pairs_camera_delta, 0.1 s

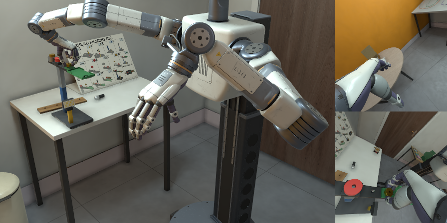R -456 -224 1656, 0 89 45, 93 -16 32, 20, tips 13 27 124, 24 62 126, 7 61 125, -10 40 60, -21 39 55. L -28 32 850, 0 90 45, 84 -24 48, 96, tips 15 12 123, 21 -106 124, 4 -106 125, -13 -107 122, -28 -104 102. Base. Camera 841, 0 -90 -45

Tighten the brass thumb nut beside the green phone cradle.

R: position x=-1 y=+0 z=+0 grip=+8 thumb thumb_x=+1 thumb_y=-5 thumb_z=+0 index index_x=+0 index_y=+5 index_z=+0 middle middle_x=+0 middle_y=+5 middle_z=+0 ring ring_x=+0 ring_y=+0 ring_z=+1 little little_x=+0 little_y=+0 little_z=+1 | L: position x=+0 y=+1 z=-1 | base forward=+0 left=+0 turn_left=+0.0
